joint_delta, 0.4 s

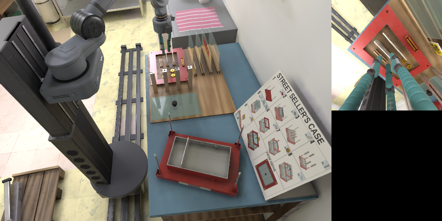R joints -54 12 56 95 -9 35 123, 447 396 108, -1 0 -100, 100 0 -1, 29. Torso joints 880. Base. Camera 444 -698 875, -3 63 -77, 99 -8 -10

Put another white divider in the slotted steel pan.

R499502533491508470507500 B500500500
